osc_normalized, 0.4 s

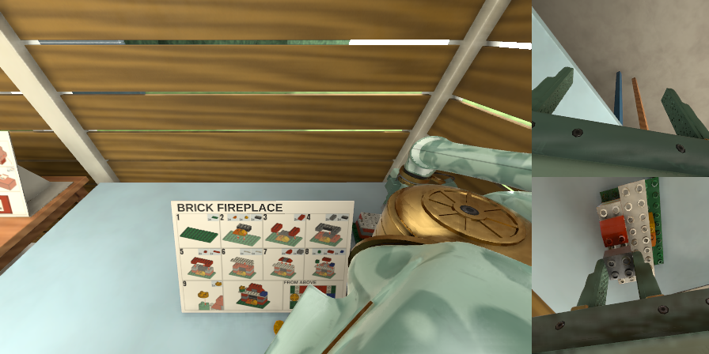R 105 -607 865, 1 0 -100, -55 83 -1, 31. L 351 290 1009, 0 0 -100, -1 100 0, 110. Base. Head -48 40. Camera 154 -63 1309, 51 -57 -64, -74 -67 0

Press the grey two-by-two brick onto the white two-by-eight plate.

[0.015, -0.002, -0.139, -0.009, 0.011, -0.013, 1.00, 0.000, 0.000, 0.000, 0.000, 0.000, 0.000, -1.00, 0.000, 0.000, 0.000, 0.000, 0.000]
